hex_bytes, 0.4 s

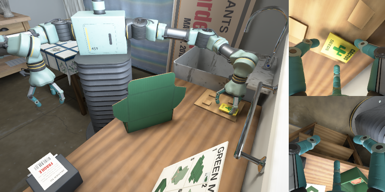R -414 444 573, 0 100 0, 71 0 70, 85, tips 0 -51 146, 44 25 147, -44 25 147. L 433 546 645, 0 100 0, 94 0 35, 89, tips 0 52 146, 45 -26 146, -45 -26 146. Base. Camera 1362, 0 60 80, 100 0 0

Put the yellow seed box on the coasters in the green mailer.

8008008008008008006538008008008008008008008008007FE80588680080080063F8007FF8007F87FA8008017F4800800800800
